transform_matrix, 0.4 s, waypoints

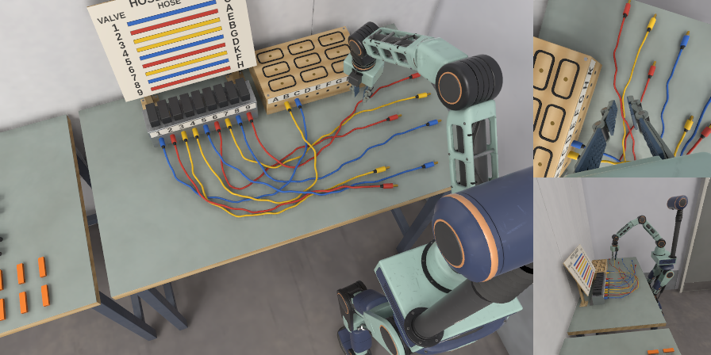R 603 -18 120, 11 -16 -98, -83 -55 0, 26. Base. Camera -152 506 1295, 44 -12 -89, -32 -95 -3
matrix: 0.541 -0.835 0.105 0.603 -0.820 -0.551 -0.156 -0.018 0.188 -0.002 -0.982 0.120; gripper: 0.026
base: 0.000 0.000 0.000

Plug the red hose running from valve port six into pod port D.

matrix: 0.125 -0.992 0.020 0.564 -0.974 -0.126 -0.190 -0.100 0.191 0.004 -0.982 0.103
